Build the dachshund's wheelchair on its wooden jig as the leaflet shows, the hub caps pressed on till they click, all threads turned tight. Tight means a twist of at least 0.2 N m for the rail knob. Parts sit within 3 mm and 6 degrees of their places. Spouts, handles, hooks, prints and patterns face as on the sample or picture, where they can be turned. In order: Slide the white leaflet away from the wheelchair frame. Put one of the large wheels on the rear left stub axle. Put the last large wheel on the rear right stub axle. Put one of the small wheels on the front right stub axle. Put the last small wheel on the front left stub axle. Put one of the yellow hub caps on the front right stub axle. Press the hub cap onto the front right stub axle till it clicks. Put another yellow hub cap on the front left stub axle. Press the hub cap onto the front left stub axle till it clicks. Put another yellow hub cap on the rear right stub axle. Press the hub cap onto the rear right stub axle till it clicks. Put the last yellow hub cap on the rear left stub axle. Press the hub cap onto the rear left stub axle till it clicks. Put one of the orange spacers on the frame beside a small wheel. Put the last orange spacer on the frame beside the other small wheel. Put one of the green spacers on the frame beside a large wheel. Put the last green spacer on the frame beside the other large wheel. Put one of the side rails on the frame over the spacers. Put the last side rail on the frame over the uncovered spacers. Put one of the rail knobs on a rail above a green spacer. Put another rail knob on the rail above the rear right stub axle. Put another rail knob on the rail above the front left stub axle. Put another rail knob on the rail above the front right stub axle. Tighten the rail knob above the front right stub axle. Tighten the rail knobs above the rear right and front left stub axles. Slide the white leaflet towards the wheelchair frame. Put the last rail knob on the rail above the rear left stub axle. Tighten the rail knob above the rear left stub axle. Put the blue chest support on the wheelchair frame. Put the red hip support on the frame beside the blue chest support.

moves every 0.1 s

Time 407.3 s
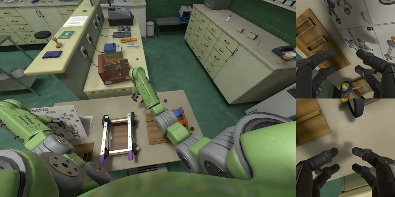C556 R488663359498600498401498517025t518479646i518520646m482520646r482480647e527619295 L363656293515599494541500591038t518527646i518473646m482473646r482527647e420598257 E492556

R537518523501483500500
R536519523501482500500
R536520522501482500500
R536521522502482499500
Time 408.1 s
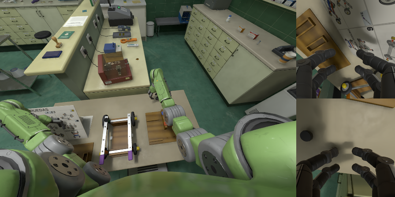C556 R519682379499600499406499466025t518479646i518520646m482520646r482480647e538620305 L363656293515599494541500591038t518527646i518473646m482473646r482527647e420598257 E492556

R520516511501495499500
R511510505
R505505501501500500500
hold
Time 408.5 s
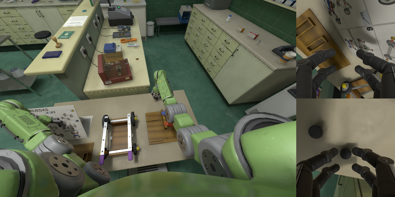C556 R524688383500600499408500462025t518479646i518520646m482520646r482480647e540619307 L363656293514599494541500591038t518527646i518473646m482473646r482527647e420598257 E492556

hold
hold
R501509499
R501518499
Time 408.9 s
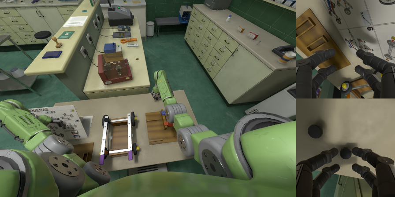C556 R524689383500600500408500462025t518479646i518520646m482520646r482480647e540620307 L363656293515599494541500591038t518527646i518473646m482473646r482527647e420598257 E492556

R501518499
R500513498
R500506498
hold
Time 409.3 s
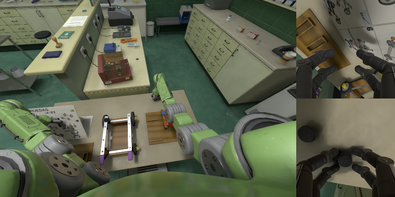C556 R524695382500600500408500462025t518479646i518520646m482520646r482480647e540621308 L363656293515599494541500591038t518527646i518473646m482473646r482527647e420598257 E492556

hold
Rt500502500i500498500m500498500r500503500
Rt500504500i500496500m500496500r500505500
Rt500504500i500496500m500496500r500505500
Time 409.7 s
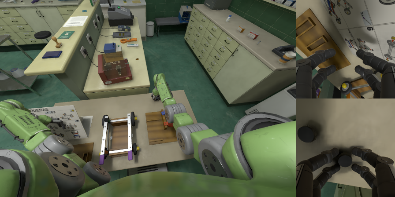C556 R524695382500600500408500462021t518481646i518518646m482519646r482482647e540621308 L363656293515599494541500591038t518527646i518473646m482473646r482527647e420598257 E492556

Rt500504500i500496500m500496500r500505500
Rt500504500i500496500m500496500r500505500
Rt500504500i500496500m500496500r500505500
Rt500504500i500496500m500496500r500505500
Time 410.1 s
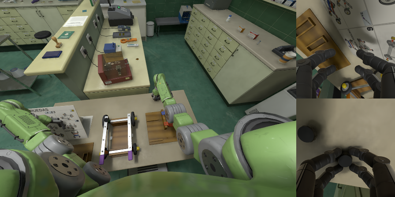C556 R524695382500600500408500462012t518486646i518514646m482514646r482488647e540621308 L363656293515599494541500591038t518527646i518473646m482473646r482527647e420598257 E492556

Rt500504500i500496500m500496500r500506500
Rt500504500i500496500m500496500r500506500
Rt500505500i500495500m500495500r500506499
Rt500499500i500495500m500501500r500502499
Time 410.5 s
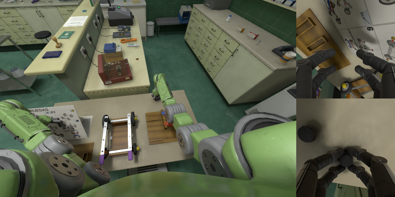C556 R524695382500600500408500462004t518490647i518511647m482511647r482493647e540621308 L363656293515599494541500591038t518527646i518473646m482473646r482527647e420598257 E492556

Ri500494500m500501500
Rt500503499i500497498m500496498r500504498
Rt500508498i500493496m500491497r500509497
Rt500511496i500488494m500486495r500514494
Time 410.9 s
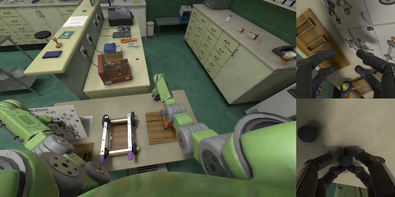C556 R524695382500600500408500462000t519492646i518508646m482509646r482494646e540621308 L363656293515599494541500591038t518527646i518473646m482473646r482527647e420598257 E492556

Rt500509496i500488494m500487494r500514493
Ri500488494
Rr500513494
Rm500488495
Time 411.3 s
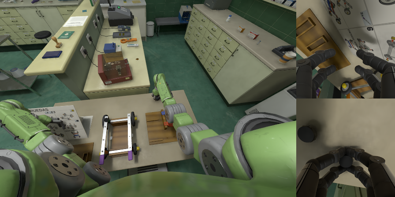C556 R524695382500600500408500462000t519494646i518506645m482507646r482495646e540621308 L363656293515599494541500591038t518527646i518473646m482473646r482527647e420598257 E492556

hold
Ri500489495
hold
hold
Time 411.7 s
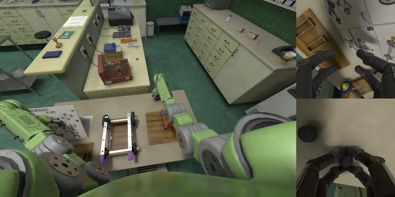C556 R524695382500600500408500462000t519494646i518506645m482507646r482495646e540621308 L363656293515599494541500591038t518527646i518473646m482473646r482527647e420598257 E492556

R500493498500499500500
R498485495
R490479488501495501500
R482477480501490501500
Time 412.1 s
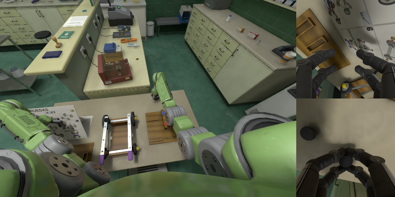C556 R521689379499600501410500456000t519494646i518506645m482507646r482495646e539622304 L363656293515599494541500591038t518527646i518473646m482473646r482527647e420598257 E492556

R479476476501486500500
R479476476500483500500
R479477476500482501500
R478478476500481501500
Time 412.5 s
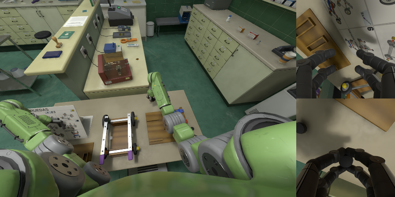C556 R511679369498600502424500435000t519494646i518506645m482507646r482495646e537624296 L363656293515599494541500591038t518527646i518473646m482473646r482527647e420598257 E492556

R478479476500481500500
R478479475500482500500
R477480474500482500500
R477481474500482500500
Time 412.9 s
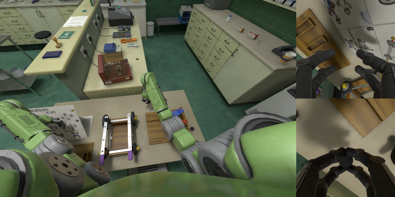C556 R501670358498600503445501417000t519494646i518506645m482507646r482495646e535623289 L363656293515599494541500591038t518527646i518473646m482473646r482527647e420598257 E492556

R477482474500482500500
R477484474499482500500
R477485473499482499500
R477486473500482499500
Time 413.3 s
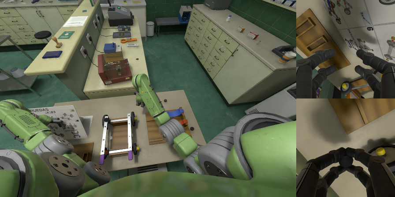C556 R490663347499600502470502405000t519494646i518506645m482507646r482495646e532621283 L363656294515599494541500591038t518527646i518473646m482473646r482527647e420598258 E492556

R476486472500481500500
R476487472499482500500
R475488472499482499500
R475490472499482499500
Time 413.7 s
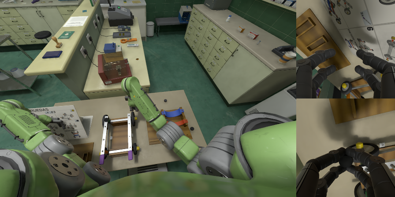C556 R479657335499600502498502400000t519494646i518506645m482507646r482495646e529617278 L363656294515599494541500591038t518527646i518473646m482473646r482527647e420598258 E492556

R475491472499484500500
R477493473499487500500
R484497480499492500500
R491500488
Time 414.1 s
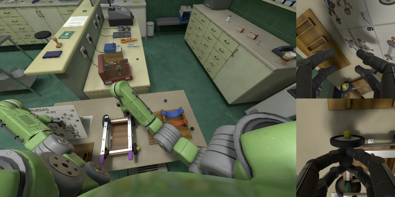C556 R470655325500600501514501401000t519494646i518506645m482507646r482495646e526615275 L363656294515599494541500591038t518527646i518473646m482473646r482527647e420598258 E492556

R497501494
R500500498
hold
hold
R501500499
